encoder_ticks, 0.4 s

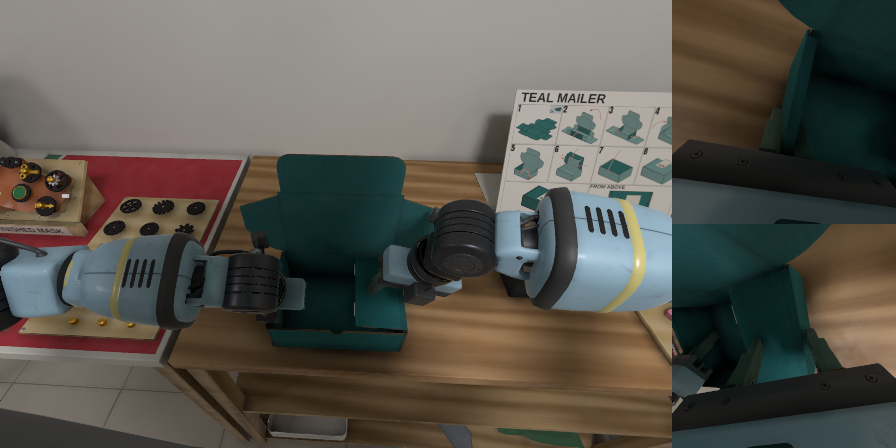R joints 105 30 -99 108 71 -61 77, 473 -38 887, 19 30 -93, 12 -95 -28, 56. L joints 86 41 -91 119 38 -82 89, 463 166 822, 42 5 -91, 12 -99 0, 9. Torso joints 443. Base. Head 9 46. Camera 170 12 1357, 69 11 -72, 16 -99 0
3245,2387,924,3281,2858,1349,2928,56,3027,2517,1008,3397,2486,1113,3060,9,443,0,0,2048,2150,2573

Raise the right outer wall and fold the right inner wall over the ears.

3263,2287,869,3242,2747,1257,3014,60,3017,2516,1001,3390,2458,1125,3069,0,443,0,0,2048,2150,2572
